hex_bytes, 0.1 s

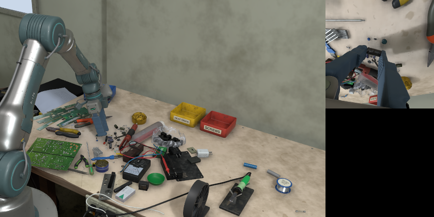R -193 815 1396, 26 97 -2, 3 1 100, 33. Camera 1590, 3 45 89, 100 -6 0

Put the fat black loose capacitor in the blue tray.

7FB8B57417CA7CB775BAE
